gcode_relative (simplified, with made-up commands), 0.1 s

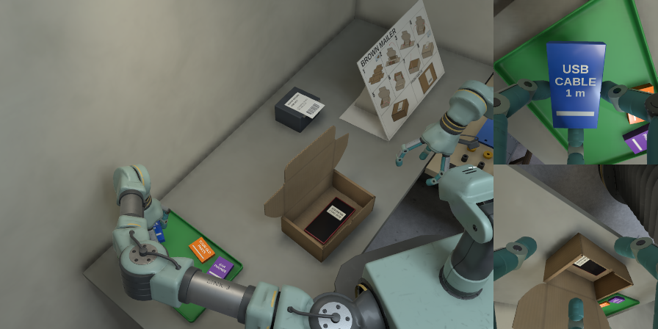R 433 -206 189, 5 34 -94, -66 72 22, 88, tips 0 -52 147, 45 26 147, -45 26 146. L 528 524 90, 0 0 -100, 55 -84 -1, 52, tips 0 34 146, 30 -17 146, -29 -17 146. Base. Camera -225 387 1208, 62 -12 -77, -28 -96 -8

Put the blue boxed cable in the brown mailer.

T1 G91 G1 X0.0 Y0.0 Z0.0 A0.0 B0.0 C0.0 S88.8
T2 G91 G1 X-12.3 Y-18.5 Z3.5 A0.0 B0.0 C6.1 S36.9
